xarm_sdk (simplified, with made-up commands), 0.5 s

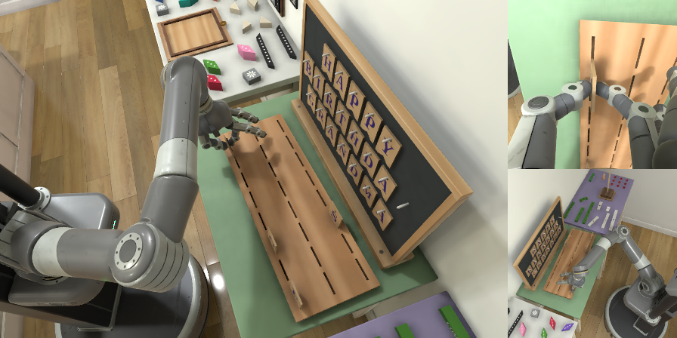R 482 325 82, 19 7 -98, 91 35 20, 0, tips 0 -12 176, 30 105 171, 0 11 178, -30 106 171. Base. Camera 630 -249 851, -7 53 -85, 100 0 -8
arm.set_servo_cartesian([482.3, 325.4, 82.0, 168.3, 0.2, 111.1])
arm.set_gripper_position(2)
arm.move_thumb(0.0, -12.1, 175.8)
arm.move_index(30.3, 105.5, 171.2)
arm.move_middle(0.0, 11.5, 177.9)
arm.move_ring(-30.3, 105.7, 170.6)
base.move(0.0, 0.0, 0.0)

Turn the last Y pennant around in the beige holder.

arm.set_servo_cartesian([487.9, 327.4, 81.8, 172.7, 0.0, 111.1])
arm.set_gripper_position(1)
arm.move_thumb(0.0, -8.4, 174.6)
arm.move_index(30.3, 105.4, 171.2)
arm.move_middle(0.0, 5.5, 175.7)
arm.move_ring(-30.3, 105.4, 170.8)
base.move(-0.1, 0.0, 0.0)
